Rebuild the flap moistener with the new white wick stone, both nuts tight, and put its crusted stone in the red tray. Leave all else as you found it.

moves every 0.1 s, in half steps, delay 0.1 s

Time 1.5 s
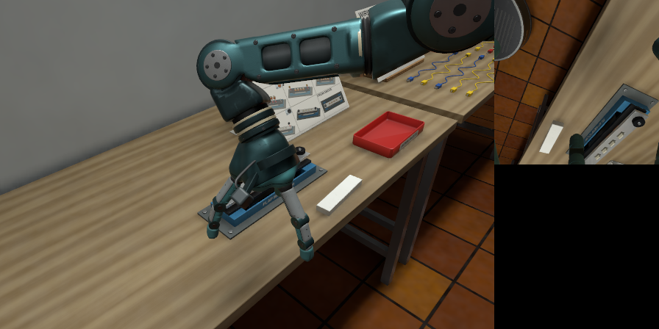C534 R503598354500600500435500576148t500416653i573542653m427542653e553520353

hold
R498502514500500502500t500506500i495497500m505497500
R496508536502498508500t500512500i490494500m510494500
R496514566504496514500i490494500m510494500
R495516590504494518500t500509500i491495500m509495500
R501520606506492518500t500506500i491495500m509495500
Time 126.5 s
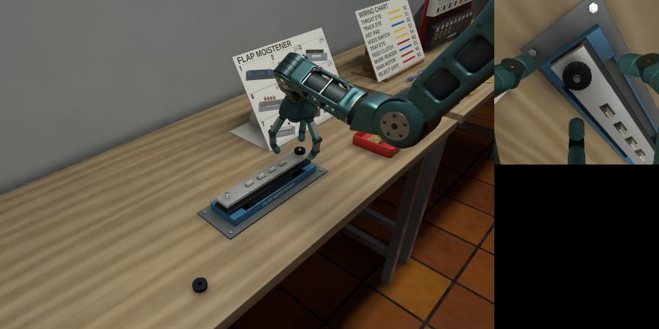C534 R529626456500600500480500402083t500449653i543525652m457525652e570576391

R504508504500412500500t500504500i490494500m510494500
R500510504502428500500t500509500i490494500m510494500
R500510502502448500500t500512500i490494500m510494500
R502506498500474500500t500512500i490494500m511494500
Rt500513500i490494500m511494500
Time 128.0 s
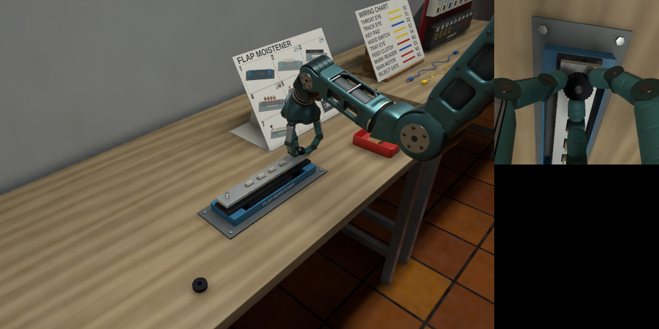C534 R530628457500600500536500407024t500481652i519511653m483510653e576579388

Ri483491492
hold
R500498500
R502498496
R504498496
Rt500512495i482490491m517491492
Rt500513494i480489490m519490490
Rt500515493i478488488m521489489
R502498496500502500500t500516492i477488487m522489487
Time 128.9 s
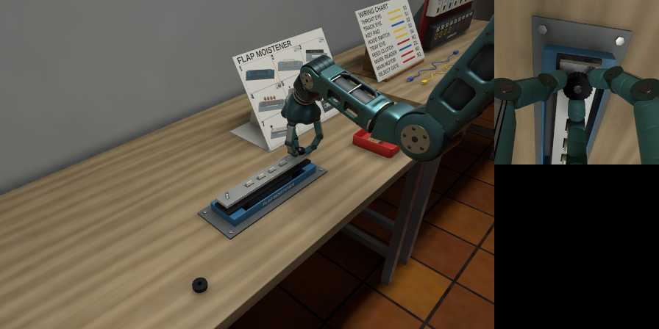C534 R530628456500600500536500407024t500481652i519511653m483510653e576579388

R502498496500526500500t500524487i469482479m531483479
R502498496500560500500t500526485i466481476m533482476
R502498496500580500500m533482476
R502498496500588500500m533482476
R502498496498590500500m533482476
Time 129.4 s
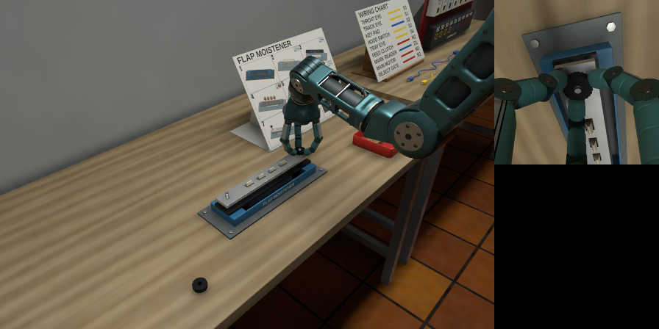C534 R530628457499600500485500401023t500481652i519511653m484509652e571577389

R502498496498588500500
R504498496500588498500i466481475m531483477
R502498496500588498500
R502498496498588498500
R502498496498588500500
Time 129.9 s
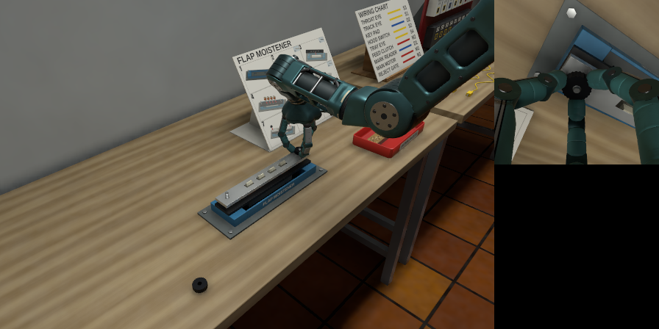C534 R530628456499600501423500436022t500480652i517510652m484509652e564571396

R502496496500564498500i468482477m532483477
R502496496498530498500
hold
hold
R502498496500502500500t500518491i478487487m523488486
Rt500504499i494497498m506497498
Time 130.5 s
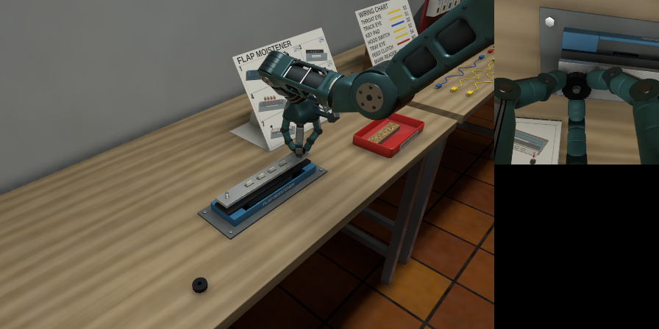C534 R530628456500600500406500466022t500480652i517510652m483510653e559565402

Rt500499500i501500500m499500500
Rt500499500i501501500
Rt500499499i502501499m500500499
Rt500498499i502501500m500500499
Rt500494499i506503500m495503499
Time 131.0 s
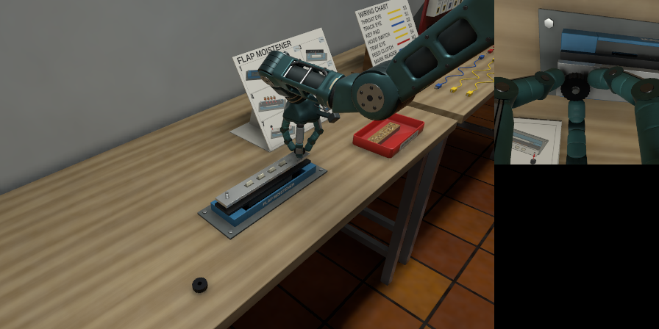C534 R530628456500600500406500467028t500477653i519511652m480511653e559565402

Rt500490500i508505500m491505499
Rt500493500m491505499
Rm495503500
Rm499501500
hold
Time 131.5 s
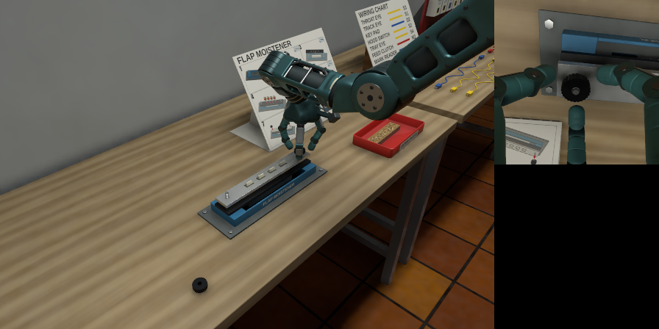C534 R530628456500600500405500467047t500468652i527516652m472516652e559565402

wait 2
R498476498500480500500
R492454494500460500500t500499500i501500500
R470458478500452500500
R446476458500452500500
R426488445500452500500
